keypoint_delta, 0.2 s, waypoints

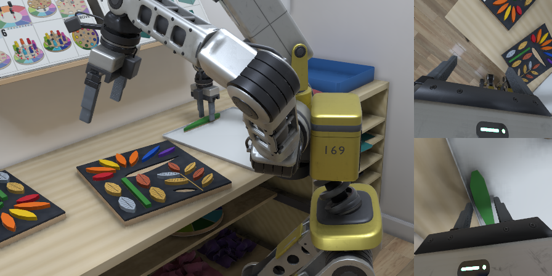R -44 639 1755, 0 100 1, 68 0 -74, 48. L -217 282 874, -39 91 12, 28 0 96, 110. Base. Camera 668, -3 38 92, 100 7 0

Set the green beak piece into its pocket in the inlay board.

R499502499 L500500500
